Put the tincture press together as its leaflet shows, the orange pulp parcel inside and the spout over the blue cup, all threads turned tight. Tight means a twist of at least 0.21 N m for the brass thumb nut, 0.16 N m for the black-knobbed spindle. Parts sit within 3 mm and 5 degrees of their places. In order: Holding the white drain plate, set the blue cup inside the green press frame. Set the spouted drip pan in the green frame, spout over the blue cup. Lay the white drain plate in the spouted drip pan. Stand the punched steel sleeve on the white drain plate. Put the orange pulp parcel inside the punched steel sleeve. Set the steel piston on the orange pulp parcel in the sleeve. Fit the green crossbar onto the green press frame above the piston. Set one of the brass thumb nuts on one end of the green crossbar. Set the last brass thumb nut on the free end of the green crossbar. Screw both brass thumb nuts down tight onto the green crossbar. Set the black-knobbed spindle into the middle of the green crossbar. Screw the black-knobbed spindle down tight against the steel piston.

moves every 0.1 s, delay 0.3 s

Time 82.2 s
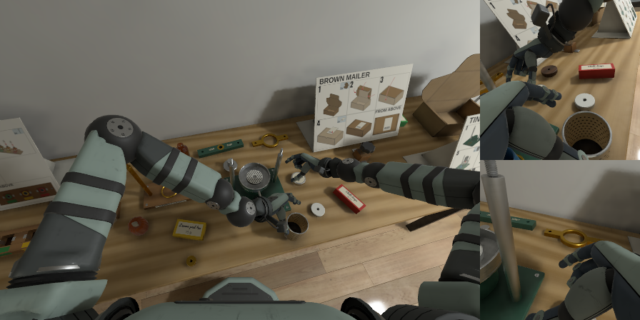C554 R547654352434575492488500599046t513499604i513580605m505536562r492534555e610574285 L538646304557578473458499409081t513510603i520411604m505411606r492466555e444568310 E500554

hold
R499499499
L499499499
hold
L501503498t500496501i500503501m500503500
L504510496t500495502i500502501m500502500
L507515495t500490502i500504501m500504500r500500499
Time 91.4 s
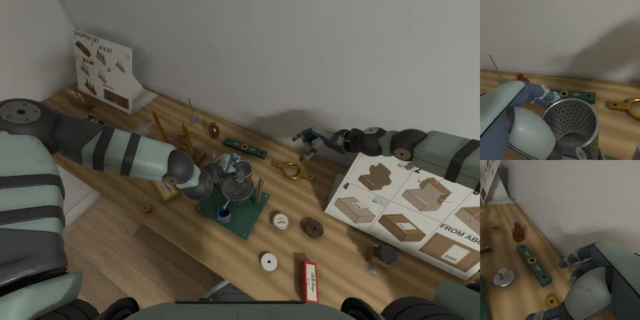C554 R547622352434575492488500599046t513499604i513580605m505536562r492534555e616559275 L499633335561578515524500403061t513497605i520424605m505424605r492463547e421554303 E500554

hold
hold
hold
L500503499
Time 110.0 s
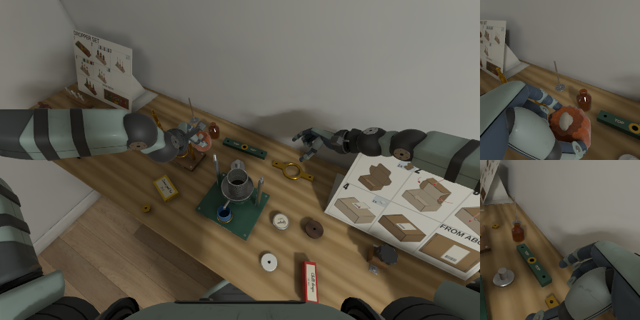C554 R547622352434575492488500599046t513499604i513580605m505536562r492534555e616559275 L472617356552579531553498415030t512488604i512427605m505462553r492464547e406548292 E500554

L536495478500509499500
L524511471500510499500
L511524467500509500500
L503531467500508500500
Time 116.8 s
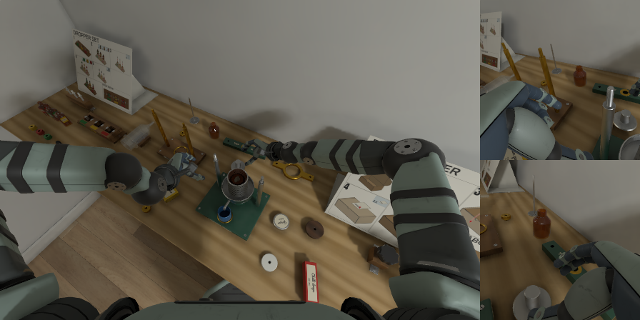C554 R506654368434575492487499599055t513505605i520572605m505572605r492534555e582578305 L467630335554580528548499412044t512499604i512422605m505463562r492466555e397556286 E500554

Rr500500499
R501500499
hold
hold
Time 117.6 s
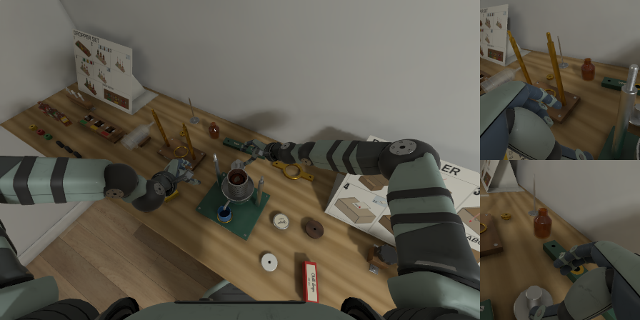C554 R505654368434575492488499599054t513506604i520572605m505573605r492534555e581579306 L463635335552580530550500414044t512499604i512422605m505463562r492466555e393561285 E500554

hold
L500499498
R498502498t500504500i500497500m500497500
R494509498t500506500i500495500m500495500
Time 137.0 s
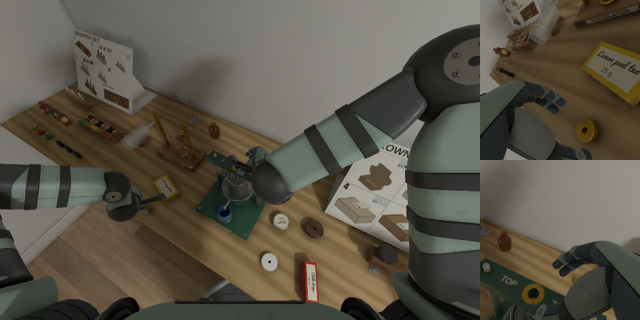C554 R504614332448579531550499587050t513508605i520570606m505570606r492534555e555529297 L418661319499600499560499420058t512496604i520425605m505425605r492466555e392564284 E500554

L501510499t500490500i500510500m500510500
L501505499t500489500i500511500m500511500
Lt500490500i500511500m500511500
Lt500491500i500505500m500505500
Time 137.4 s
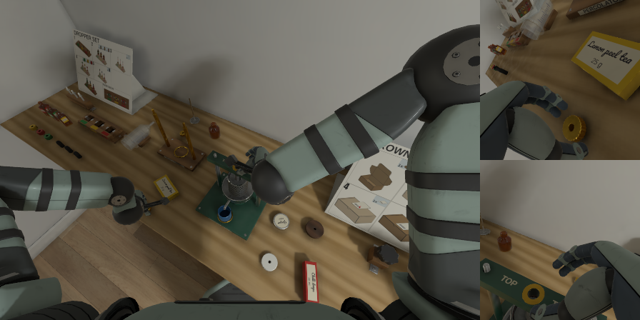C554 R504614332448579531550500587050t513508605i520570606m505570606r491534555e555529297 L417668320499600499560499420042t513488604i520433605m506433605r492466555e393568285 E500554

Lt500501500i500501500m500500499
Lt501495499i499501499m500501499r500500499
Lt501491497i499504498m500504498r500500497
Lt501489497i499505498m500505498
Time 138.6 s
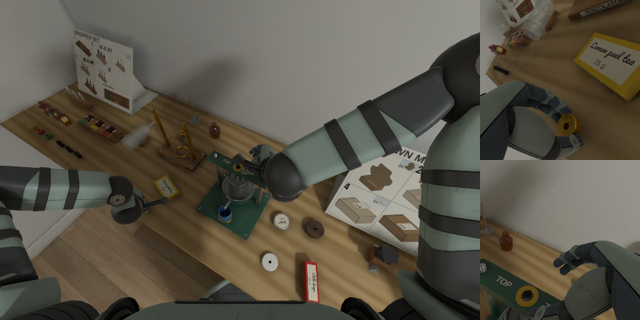C554 R508613332446580527545499590057t513504605i520574606m506574606r491534555e567529296 L418665320500600499560499420023t513479604i520444605m505443605r492466551e393566284 E500554

R537486505501481501500 L499463499499500500500r500499498e504468491
R535488505501483500500 L499475499e506475495
R527491504501487500500 L499488500499500500500e504486498
R518494502500491500500 L499496500
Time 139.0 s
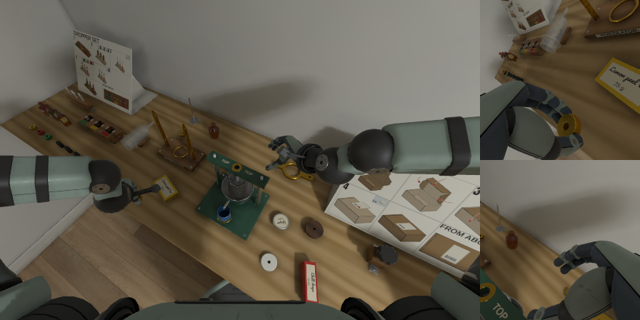C554 R524608334440579512521500598059t513503605i520575606m506575606r491534555e604538280 L417646320500600498560498420023t513479604i520444605m505443605r492466549e390554279 E500554

R508497501500495500500 Lm500505499r500499499
R502499500
hold
R500499498
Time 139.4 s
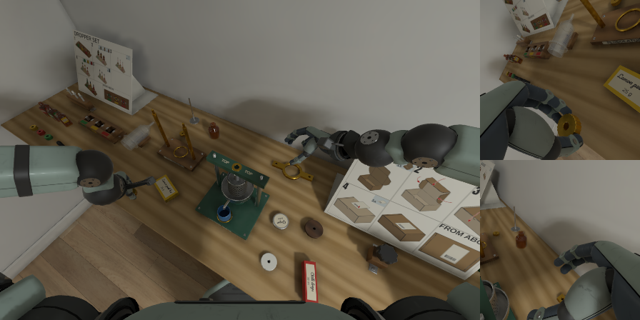C554 R536604336438579501501499600059t513503605i520575606m506575606r491534555e618549267 L417639320500600497560497420023t513479604i520444605m505443605r492465547e391547277 E500554

hold
hold
L500500499
L499500500
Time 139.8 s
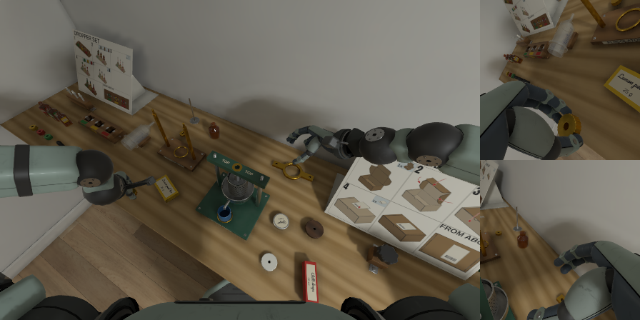C554 R537604336438579500499499600059t513503605i520575606m506575606r491534555e619549266 L417639320500600497560497420023t513479604i520444605m505443605r492464547e392547277 E500554

hold
Lt500489497
hold
hold
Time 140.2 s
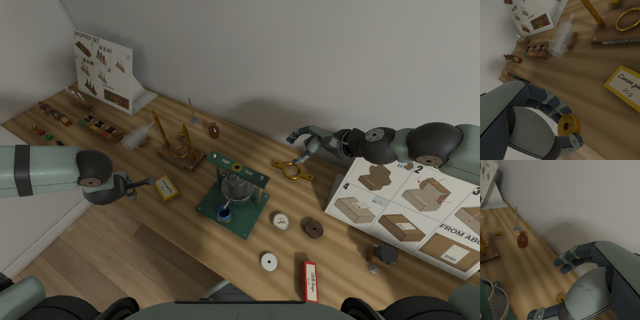C554 R537604336438579500499499600059t513503605i520575606m506575606r492534555e618549266 L417640320500600497560497420023t513479604i520444605m505443605r492464547e391547277 E500554

B501502500
B506507500
B513514500
B519522500
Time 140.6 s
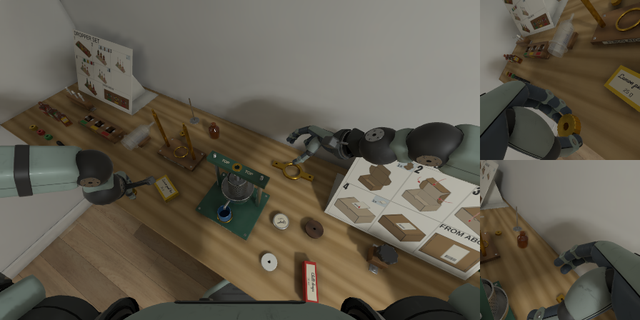C554 R537604336438579500499499600059t513503605i520575606m506575606r491534555e618549266 L417639320500600497560497420023t512479604i520444605m505443605r492464547e391547277 E500554

B525529500
R496500501500500499500 B530536500
B535541500
B538545500
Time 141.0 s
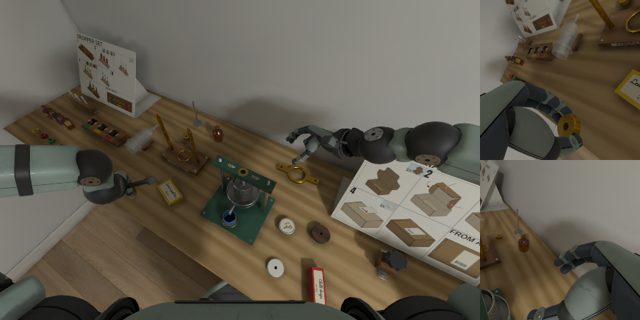C554 R536604337438578500499499600059t513503605i520575606m506575606r491534555e618549267 L416639321500600497560498420023t512479604i520444605m505443605r492464547e391547277 E500554

B541547500
B543550500
B544551499
B544551499
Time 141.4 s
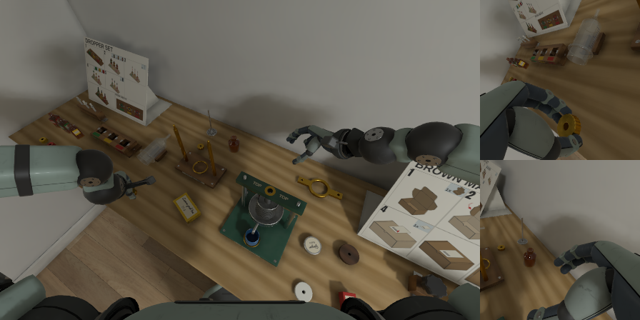C554 R537604337439579500499499600059t513503605i520575606m506575606r492534555e621549265 L417640320500600497560497420023t512479604i520444605m505443605r492464547e394547275 E500554

B543550500
B541548500
B537544500
B534539500
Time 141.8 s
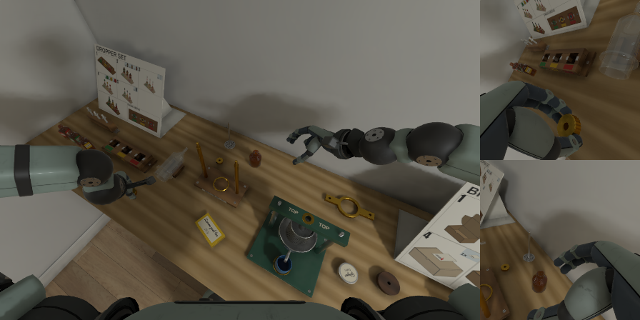C554 R537604336439579500499499600059t513503605i520575606m506575606r492534555e621549264 L417640320500600497560497420023t512479604i520444605m505443605r492464547e394547274 E500554

B529534500
B524528500
B518521500
B512513500
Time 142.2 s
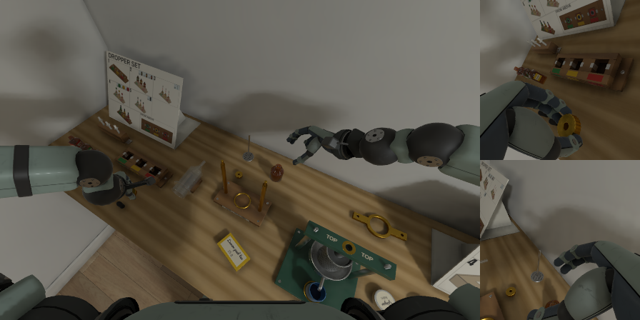C554 R537604336439579500499499600059t513503605i520575606m506575606r491534555e621549264 L417640320500600497560497420023t512479604i520444605m505443605r492464547e394547275 E500554

B505506500
hold
hold
hold
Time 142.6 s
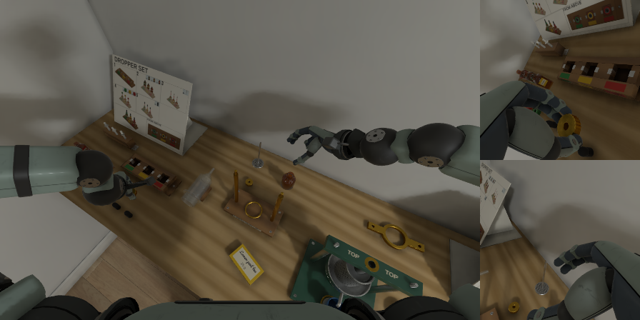C554 R538604336439579500499500600059t513503605i520575606m506575606r491534555e620549265 L418640319500600497560497420023t512479604i520444605m505443605r492464547e393547276 E500554

Lm501506498
hold
hold
hold
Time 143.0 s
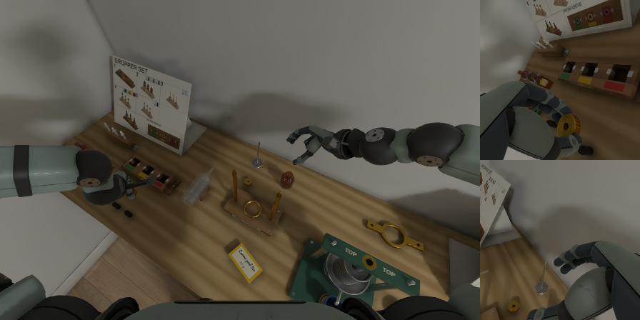C554 R537604336439579500499499600059t513503605i520575606m506575606r491534555e618549267 L417639320500600497560498420023t512479604i520444605m505443605r492464547e391547277 E500554

hold
hold
R497505501501497498500
R492513504502493496500
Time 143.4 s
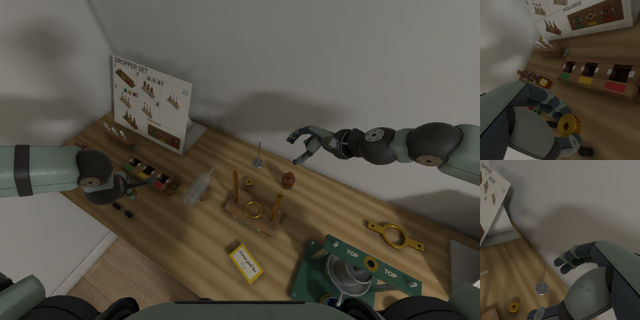C554 R537604336439579500499499600059t513503605i520575606m506575606r491534555e619549266 L417640320500600497560497420023t512479604i520444605m506443605r492464547e392547277 E500554

R488520506503490493500
R486524507504488492500
R485526507504486491500
R485526507505485491500
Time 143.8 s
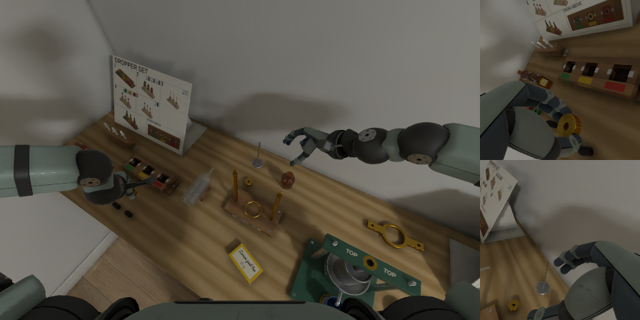C554 R535608338442582498492498600059t513503605i520575606m506575606r491534555e617549269 L417639320500600497560497420023t512479604i520444605m506443605r492464547e391547277 E500554

R484527507505485491500
R484527507505486491500
R484527507504486491500
R484527507504486490500
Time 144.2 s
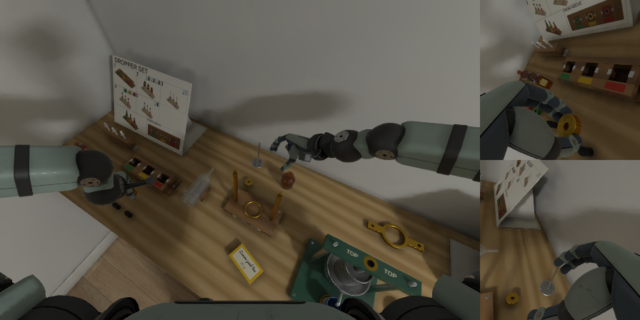C554 R529620341455589492471494595059t513503605i520575606m506575606r492534555e610548280 L417640320500600497560497420023t512479604i520444605m506443605r492464547e392547277 E500554

R484527508505486490500
R485528508505485491500
R485528507504485491500
R485527506505486491500 Lt502489498
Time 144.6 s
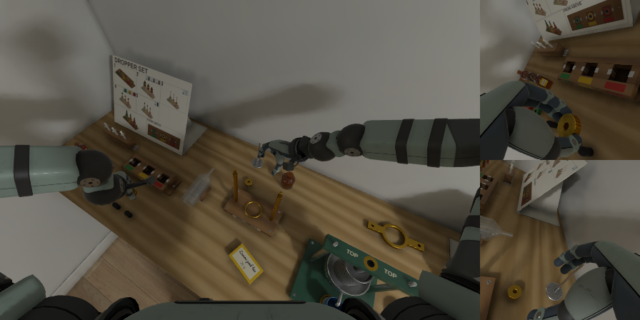C554 R522633345471595490450494586059t513503605i520575606m506575606r491534555e599550292 L417640320500600497560497420023t512479604i520444605m506443605r492464547e391547277 E500554

R484527506505486491500e472515518
R485527506505486491500
R487526502505487492500
R489524497506488494500
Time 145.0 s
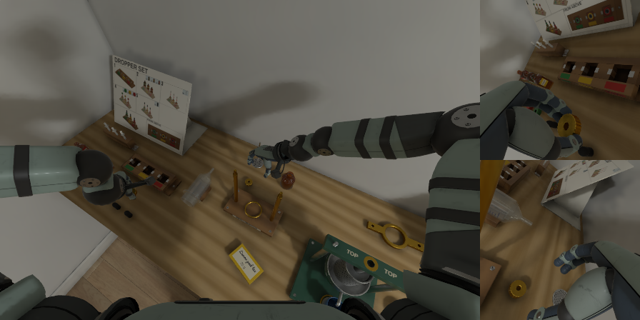C554 R515645348486599492431496573059t513503605i520575606m506575606r491534555e586554301 L417640320500600497560497420023t512480604i520444605m506443605r492464547e392547277 E500554

R493519494505490496500
R496512495504493498500
R499506497502497499500
hold
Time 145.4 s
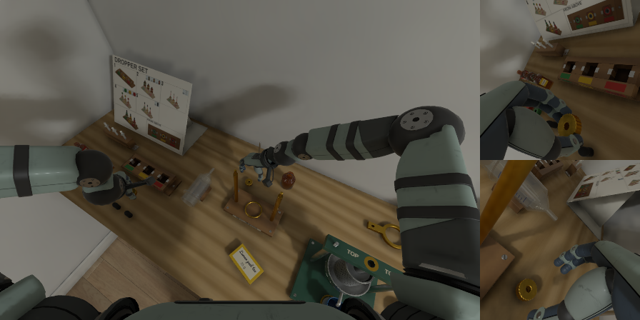C554 R510657349498600498418500558059t513503605i520575606m506575606r491534555e576560307 L417640320500600497560497420023t513480604i520444605m506443605r492464547e392547276 E500554

hold
hold
R500506499t500503500i500497500m500497500
R500513499t500506500i500496500m500495500
R500516499t500509500
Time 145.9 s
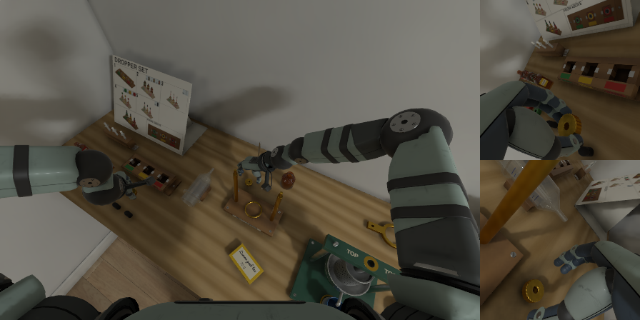C554 R509659348500600501416500554059t513503605i520575606m506575606r491534555e574562308 L417639320500600497560497420023t513480604i520444605m506443605r492464547e392547277 E500554

R500515500t500505500i500495500m500494500
R501513499t500506500i500493500m500493500 Lm499506497
R501510499t500507500i500490500m500490500
R501505499t500510500i500489500m500489500
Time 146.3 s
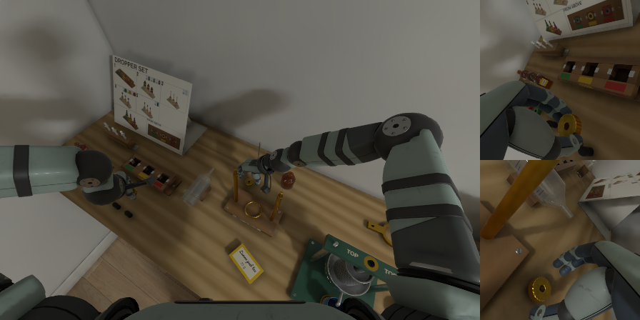C554 R509664348500600500416500554051t513508605i520572606m505571606r491534555e572565309 L417639320500600497560497420023t513480604i520444605m506443605r492464547e392547277 E500554

Rt500510500i500489500m500489500
Rt500511500i499494500m500494500
Rt500501500i499494500m500496500
Rt500503499i499497499m500497498
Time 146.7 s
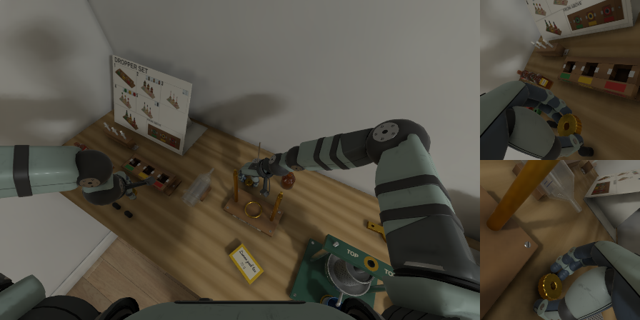C554 R509669349500600501416500554033t513516605i520562606m505561606r491534555e571569309 L417640320500600497560497420023t513480604i520444605m505444605r492464547e392547277 E500554

Rt500507497i499495498m500494497r500500498
Rt501513496i499495498m500494497
Rt501513497r500500497
Ri500495499
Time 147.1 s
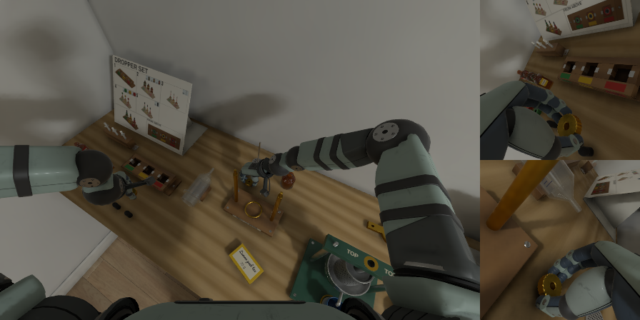C554 R509668349500600501416500554025t513518605i520556606m506556606r491534555e571569309 L417639320500600497560497420023t513480604i520444605m505444605r492464547e392547277 E500554

Rr500500498 Lt500488498i500505499
R501497499r500500498
R501487498
R501476498r500500498
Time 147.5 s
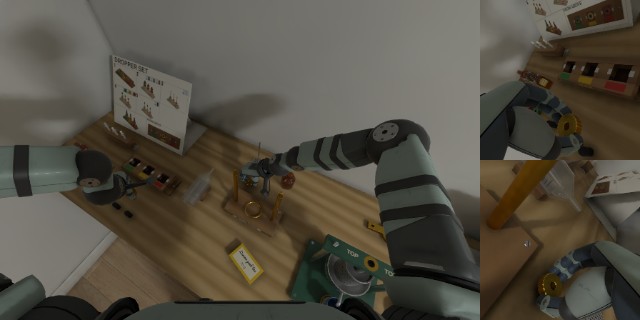C554 R509669349500600501416500554023t513520604i520556605m506555605r492534553e571569309 L417640320500600497560497420023t513480604i520444605m505444605r492464547e392547277 E500554

R503466500
R505459501r500501498e511474493
R507453502500499500500
R511449503500498500500
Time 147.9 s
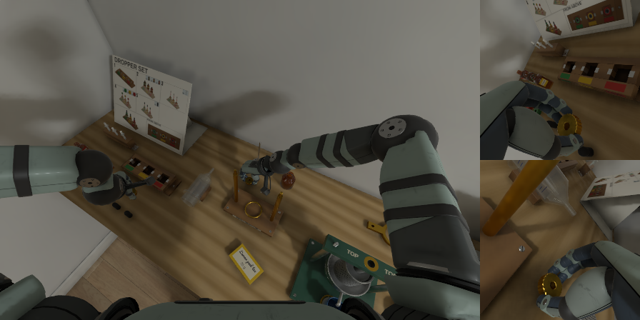C554 R509664348500600501416500554023t513520604i520556605m506555605r492534551e572565308 L417640320500600497560497420023t513480605i521445605m505444605r492464547e392547276 E500554

R512447504499498499500r500501498
R511447504499498499500
R511446503
R511447503500498500500
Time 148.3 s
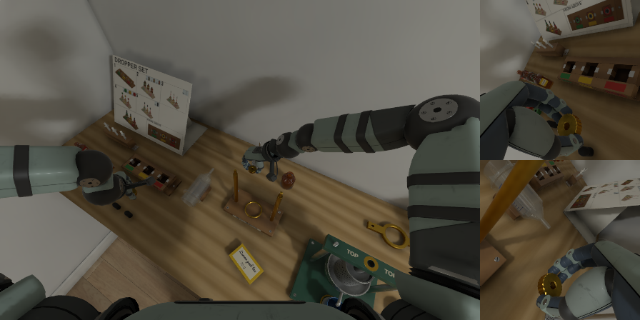C554 R512644350500600501415500553023t513520604i520556605m506555605r491535549e578551304 L417640320500600497560497420023t513480605i521445605m505444605r492464547e392547277 E500554

R511449504e508479484
R511454504500499500500
R509464503500499500500
R505476501
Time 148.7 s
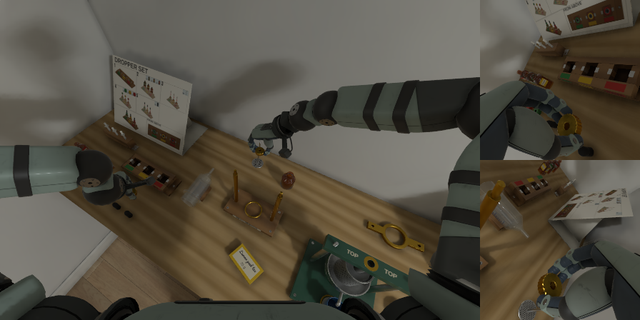C554 R517621352501600500414501551023t513520604i520556605m506555605r491535547e582537296 L417640320500600497560497420023t513480605i521445605m505444605r492464547e392547277 E500554

R503488500
Lt500488497m500505499
R501499499
hold
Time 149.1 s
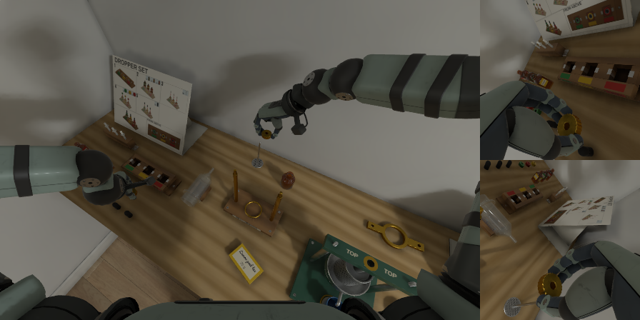C554 R520605353501600500413501550023t513520604i520556605m506555605r491535547e584531291 L417640320500600497560497420023t513480605i521445605m505444605r492464547e391547277 E500554

B499500499
B494498493
B484494480
R502498496500500500500 B471489466
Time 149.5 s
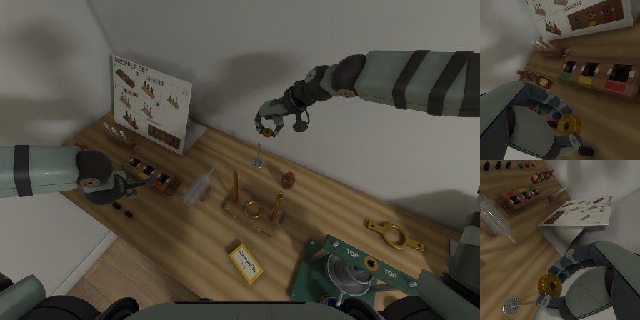C554 R520604353501600500413501550023t513520604i520556605m506555605r491535547e584531290 L417640320500600497560497420023t512479605i521444606m505443605r492464547e392547277 E500554

R505497494 B460486453
B451484442
B445482434
B441481431
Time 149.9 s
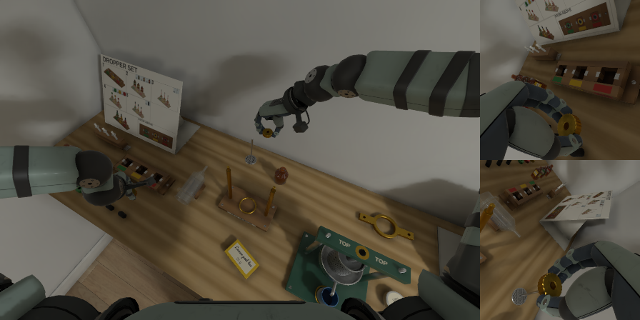C555 R521605352502600499413502550023t513520604i520556605m506555605r491535547e586530287 L418640319501600496560497420023t512479605i521444606m505443605r492464547e394547274 E500554

B440481429
Lt502489497i498506498 B441482429
B445482433
B451484441
